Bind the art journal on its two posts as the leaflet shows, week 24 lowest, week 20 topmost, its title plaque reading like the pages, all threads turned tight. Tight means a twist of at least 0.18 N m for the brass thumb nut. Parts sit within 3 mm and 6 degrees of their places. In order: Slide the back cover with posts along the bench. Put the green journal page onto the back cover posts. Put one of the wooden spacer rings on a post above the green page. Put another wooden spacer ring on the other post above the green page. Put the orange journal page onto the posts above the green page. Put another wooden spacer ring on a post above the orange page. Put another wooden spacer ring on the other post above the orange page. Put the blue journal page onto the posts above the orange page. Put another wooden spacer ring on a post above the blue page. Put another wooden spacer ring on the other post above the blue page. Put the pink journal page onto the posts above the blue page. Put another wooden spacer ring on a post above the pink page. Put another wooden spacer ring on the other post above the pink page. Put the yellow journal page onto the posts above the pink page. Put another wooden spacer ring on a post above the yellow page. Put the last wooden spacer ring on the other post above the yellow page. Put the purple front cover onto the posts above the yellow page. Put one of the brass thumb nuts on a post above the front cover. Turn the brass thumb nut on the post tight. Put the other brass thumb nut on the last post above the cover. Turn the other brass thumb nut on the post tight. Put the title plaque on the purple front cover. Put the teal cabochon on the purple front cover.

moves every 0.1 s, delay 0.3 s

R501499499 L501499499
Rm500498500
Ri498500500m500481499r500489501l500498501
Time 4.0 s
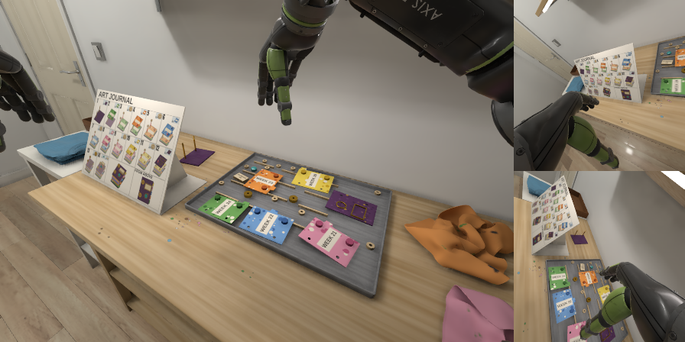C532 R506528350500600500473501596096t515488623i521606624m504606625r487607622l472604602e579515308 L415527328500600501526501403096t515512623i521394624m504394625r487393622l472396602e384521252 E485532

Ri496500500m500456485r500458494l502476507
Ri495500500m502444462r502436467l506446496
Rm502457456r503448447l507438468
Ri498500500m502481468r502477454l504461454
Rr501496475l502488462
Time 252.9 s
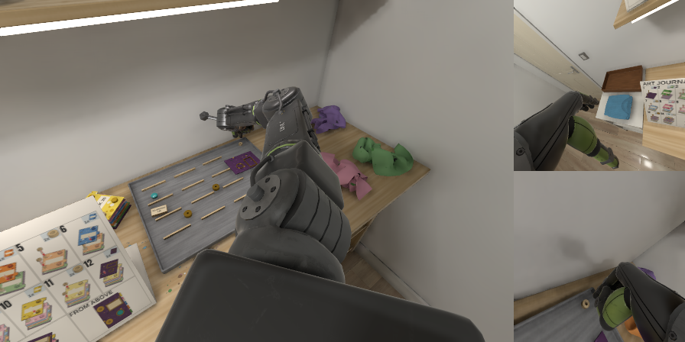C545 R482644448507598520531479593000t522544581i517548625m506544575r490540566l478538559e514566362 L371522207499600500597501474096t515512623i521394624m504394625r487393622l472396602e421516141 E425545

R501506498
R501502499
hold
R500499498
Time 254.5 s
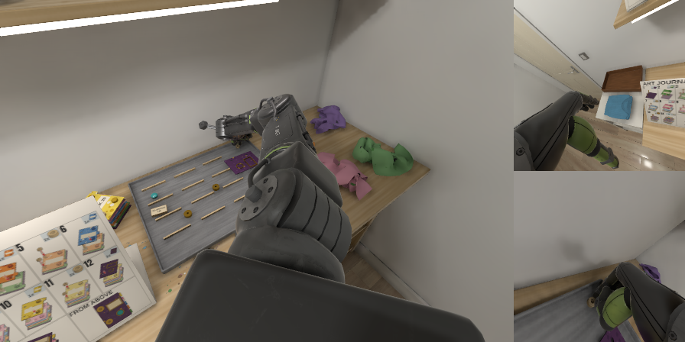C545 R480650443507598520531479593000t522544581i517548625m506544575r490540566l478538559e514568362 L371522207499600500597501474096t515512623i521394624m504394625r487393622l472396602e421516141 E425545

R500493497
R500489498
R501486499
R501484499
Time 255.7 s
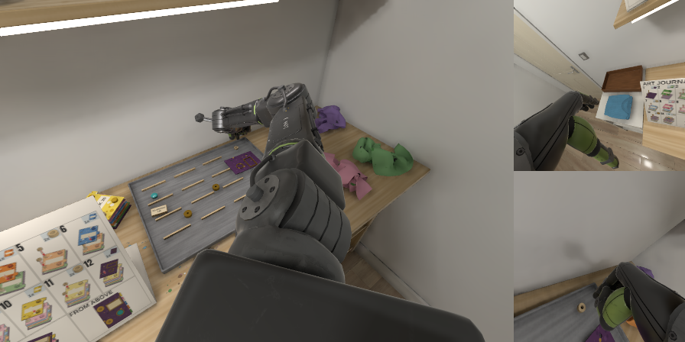C545 R478641441507598520531479593000t522544581i517548625m506544575r490540566l478538559e518562362 L371522207499600500597501474096t515512623i521394624m504394625r487393622l472396602e421516141 E425545

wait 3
Ri500501500
Rt499500513i499513503
R501498499t497486535i498532504
Rt495459543i498544502l501501500
Rt495447529i499540497
Rt496456509
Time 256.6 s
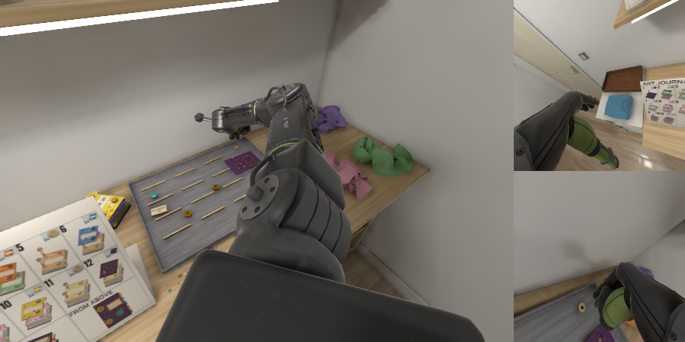C545 R478641441507598520531479593000t521544587i516555626m506544575r490540566l478538559e518562362 L371522207499600500597501474096t515512623i521394624m504394625r487393622l472396602e421516141 E425545

Rt498480499i500514497
Rt499493499i500511497
Rt500497499
hold
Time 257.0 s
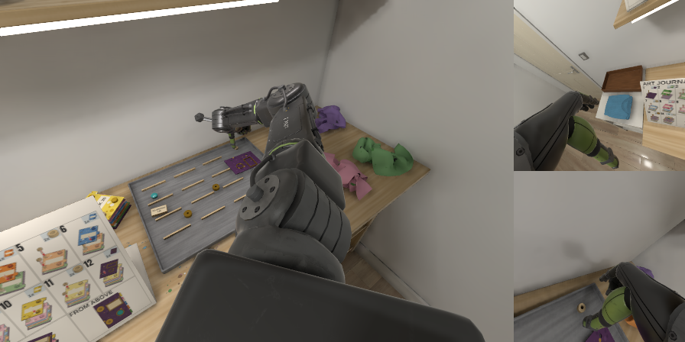C545 R479641442507598520531479593062t515493624i515596627m506544575r490540566l478539559e518562362 L371522207499600500597501474096t515512623i521394624m504394625r487393622l472396602e421516141 E425545

hold
R499506498497500501500t500512502i500491502
R498513497493500503500t500516502i500489502
R497515496490500504500t500514501i500488501
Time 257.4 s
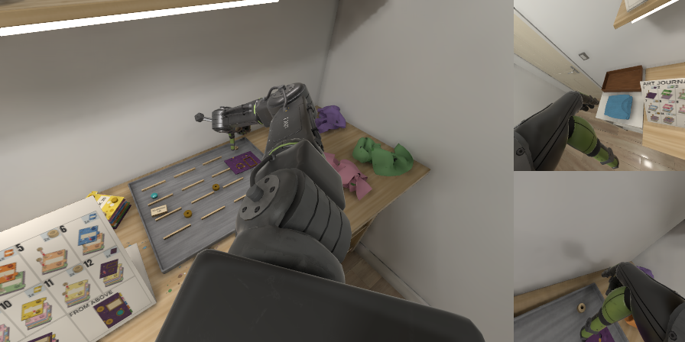C545 R479641442507598520531479593072t515488623i515606624m506544575r490540566l478539559e518562362 L371522207499600500597501474096t515512623i521394624m504394625r487393622l472396602e421516141 E425545

R498512496490500504500i500489494
R498509496491500503500i500489490
R499505497493500502500t500499497i501487483
R499501498496500501500t500505494i501489487
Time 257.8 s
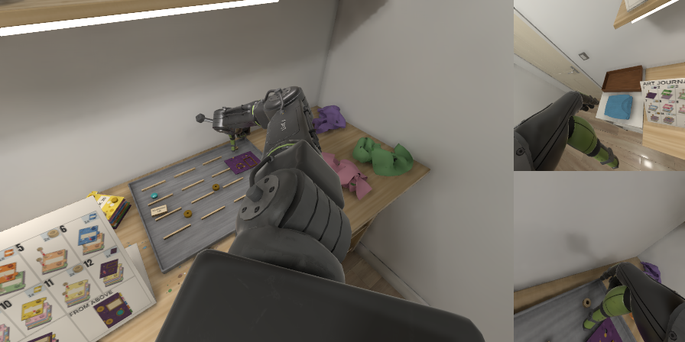C545 R477646440503600509532491594050t515504627i515593626m506544575r490540566l478539559e516565362 L371522207499600500597501474096t515512623i521394624m504394625r487393622l472396602e421516141 E425545

Rt501511486i501490492
Rt500511484i501490498
Rt500509487i501489500
Rt501509494i501495500
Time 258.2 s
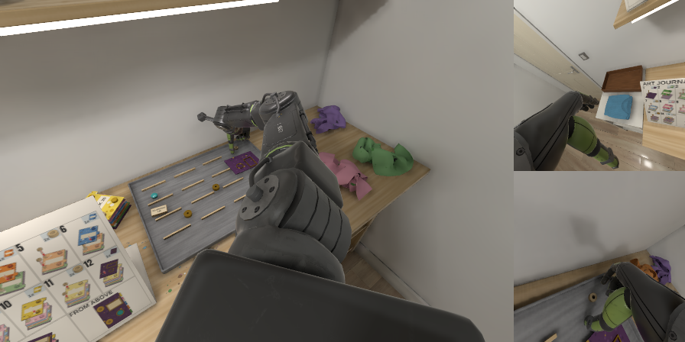C545 R476649439500600500532500595038t515507622i516576608m506544575r490540566l478539559e514566362 L371522207499600500597501474096t515512623i521394624m504394625r487393622l472396602e421516141 E425545

Rt501510498i500496500
Rt501505499i500499499
Rt500499499i501497499m500500497r500500498l501500498
Rt500502500i500499500m500501500r500500499l501500500
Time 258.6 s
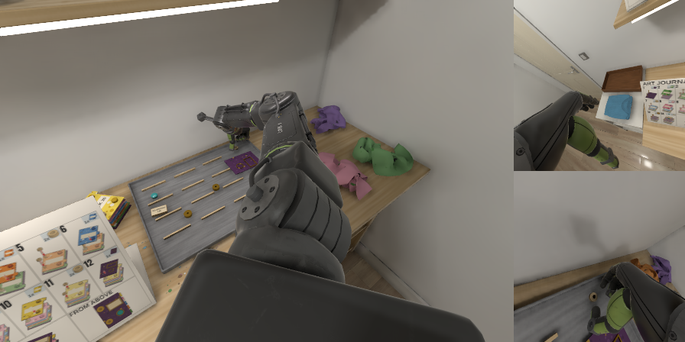C545 R476649439500600500532500595020t516520607i517566608m506543574r490540566l478539559e514566362 L371522207499600500597501474096t515512623i521394624m504394625r487393622l472396602e421516141 E425545

Rm500500501r500500501
Rt501504500r500500501l500500501
Rt501503500
Rt500502499i500497499m500500499r500500499l500500499
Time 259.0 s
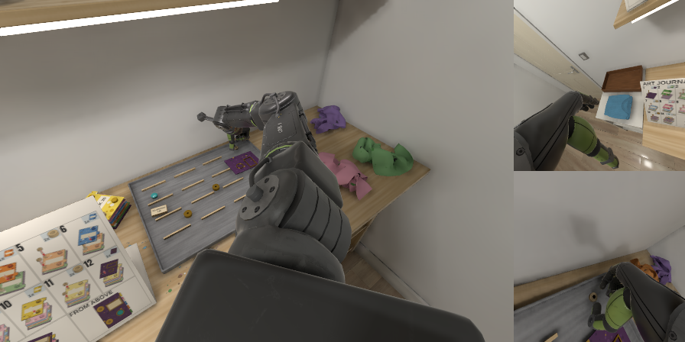C545 R477649439500600500532500595015t517524606i518565607m506544573r490540565l479539559e514566362 L371522207499600500597501474096t515512623i521394624m504394625r487393622l472396602e421516141 E425545

Rt500502500i500499500m500501500r500501500l500500501
Rt500502499i500498499m500500499r500500499l500500499
Rt500501500i500501500m500500501r500500501l500500501
hold
Rt500500501
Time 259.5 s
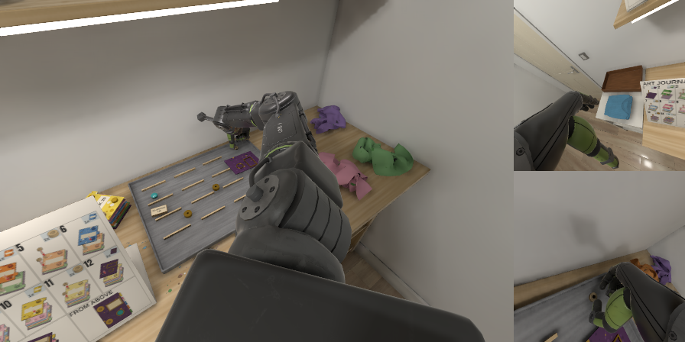C545 R477649439500600500532500595009t517530606i518564607m506543574r490540566l478539559e514566362 L371522207499600500597501474096t515512623i521394624m504394625r487393622l472396602e421516141 E425545

hold
hold
Rr500500499
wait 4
R501503499
R501507499
R501509498
R501509499e493504499
R500507499500500501500
R500504499
